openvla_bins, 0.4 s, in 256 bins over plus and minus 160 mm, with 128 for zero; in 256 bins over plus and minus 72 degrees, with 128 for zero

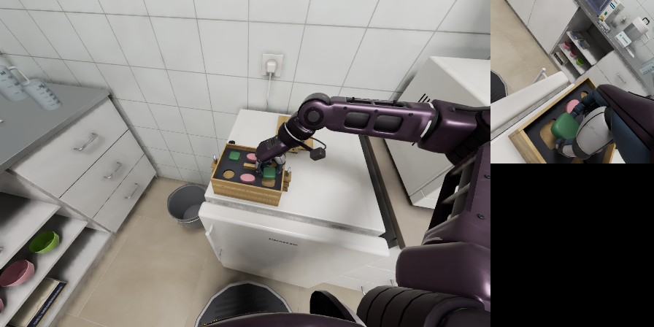R 66 23 497, 10 63 77, -99 9 6, 20, tips 13 16 105, 13 60 105, 5 37 53, -8 34 48, -18 34 44. Base. Camera 510, 0 -64 -77

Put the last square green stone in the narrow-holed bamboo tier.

129 136 137 128 130 131 15 128 128 128 128 128 128 128 128 128 128 129 127 128 128 128 128 128 128
